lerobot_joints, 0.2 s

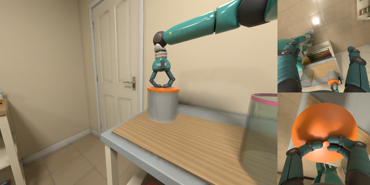R joints 101 79 -90 77 -75 89 -33, 507 -426 1026, -4 -5 -100, -63 -78 6, 9, tips 0 -10 127, 12 16 129, -12 16 129. L joints 133 79 -83 94 -56 112 44, 387 269 1269, 0 0 -100, 100 -8 0, 126, tips 0 75 145, 12 -74 147, -12 -74 147. Torso joints 477. Base. Head -35 10. Camera 182 -52 1088, 81 -57 -17, -57 -82 0
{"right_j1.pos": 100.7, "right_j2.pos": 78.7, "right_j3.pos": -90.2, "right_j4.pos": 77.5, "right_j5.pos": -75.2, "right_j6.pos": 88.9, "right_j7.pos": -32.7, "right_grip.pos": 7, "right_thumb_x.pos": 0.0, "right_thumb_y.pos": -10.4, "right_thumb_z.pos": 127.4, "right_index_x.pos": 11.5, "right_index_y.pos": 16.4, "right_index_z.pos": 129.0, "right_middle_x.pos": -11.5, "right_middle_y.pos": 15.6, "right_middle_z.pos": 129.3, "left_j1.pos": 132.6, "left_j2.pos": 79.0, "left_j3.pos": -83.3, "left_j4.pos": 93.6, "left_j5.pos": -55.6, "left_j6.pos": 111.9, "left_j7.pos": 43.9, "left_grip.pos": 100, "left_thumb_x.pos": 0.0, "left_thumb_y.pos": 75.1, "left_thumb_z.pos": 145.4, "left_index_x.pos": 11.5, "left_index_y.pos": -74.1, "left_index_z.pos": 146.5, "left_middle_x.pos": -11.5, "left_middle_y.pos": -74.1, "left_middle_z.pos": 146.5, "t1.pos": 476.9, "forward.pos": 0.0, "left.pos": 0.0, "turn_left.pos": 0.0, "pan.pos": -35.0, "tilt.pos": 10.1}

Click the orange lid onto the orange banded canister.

{"right_j1.pos": 100.8, "right_j2.pos": 79.0, "right_j3.pos": -90.2, "right_j4.pos": 78.0, "right_j5.pos": -75.1, "right_j6.pos": 89.2, "right_j7.pos": -32.5, "right_grip.pos": 0, "right_thumb_x.pos": 0.0, "right_thumb_y.pos": 5.1, "right_thumb_z.pos": 117.9, "right_index_x.pos": 11.5, "right_index_y.pos": 0.5, "right_index_z.pos": 122.2, "right_middle_x.pos": -11.5, "right_middle_y.pos": -0.5, "right_middle_z.pos": 121.6, "left_j1.pos": 133.2, "left_j2.pos": 79.0, "left_j3.pos": -83.0, "left_j4.pos": 93.6, "left_j5.pos": -55.5, "left_j6.pos": 112.3, "left_j7.pos": 44.2, "left_grip.pos": 100, "left_thumb_x.pos": 0.0, "left_thumb_y.pos": 75.1, "left_thumb_z.pos": 145.4, "left_index_x.pos": 11.5, "left_index_y.pos": -74.1, "left_index_z.pos": 146.5, "left_middle_x.pos": -11.5, "left_middle_y.pos": -74.1, "left_middle_z.pos": 146.5, "t1.pos": 475.9, "forward.pos": 0.0, "left.pos": 0.0, "turn_left.pos": 0.0, "pan.pos": -35.0, "tilt.pos": 10.1}
